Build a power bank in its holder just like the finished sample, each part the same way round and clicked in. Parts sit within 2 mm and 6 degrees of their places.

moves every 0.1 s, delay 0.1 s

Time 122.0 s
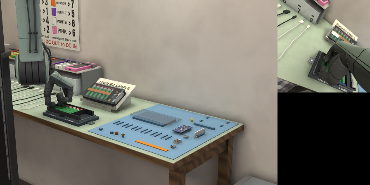C516 R412637688491599491571513569003t522539628i525571627m508552589r487548580e415572585

R510488496i498507506
R524483496499500500500
R542485493501500499500i500499498
R556492490i501496496
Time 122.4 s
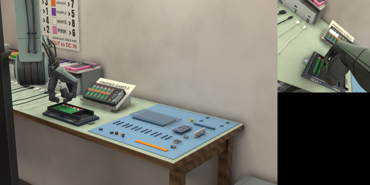C516 R419631687491599489571514569007t522539628i523578634m508552589r487548580e415572584

R561496487501500499500
R560498485502500498500
R557499481502500497500
R555499477502501497500
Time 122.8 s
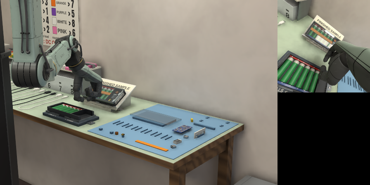C516 R445630681492599491571512569005t522539628i524575631m508552589r487548580e415572578

R552499474502501497500
R549500471502500497500
R547500469502500497500
R544500467
